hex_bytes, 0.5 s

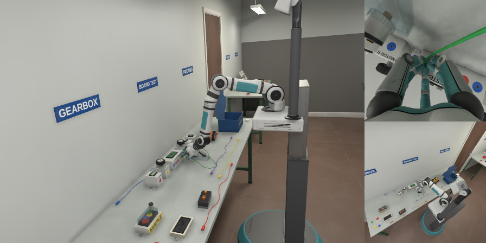R -39 796 1820, -55 65 53, -81 -26 -52, 5, tips 0 -13 146, 13 -2 146, 7 8 145, -5 7 144, -8 -4 144. Base. Camera 843, -2 28 96, 100 8 0

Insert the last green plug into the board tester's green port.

7C38418488037F881AFFF800800800800800800800800800800800800800800800800800800
